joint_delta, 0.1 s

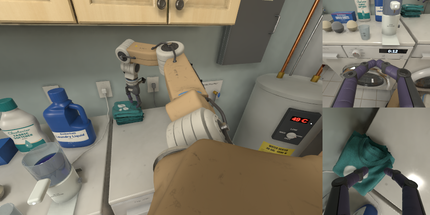R joints 142 65 -146 66 -80 9 -68, 370 -675 127, 14 -22 -97, -87 44 -23, 33, tips 0 -25 146, 0 24 147. L joints 7 26 -28 138 -46 -43 142, 338 31 61, 54 -73 -41, -81 -59 0, 0, tips 0 7 145, 0 -6 146. Torso joints 458. Base. Head -75 32. Camera 47 -89 500, 23 -82 -52, -96 -27 0

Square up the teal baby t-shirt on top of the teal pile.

R492487490516519474451502t500499500i500501500 Lt500497499i500504499 B500500500
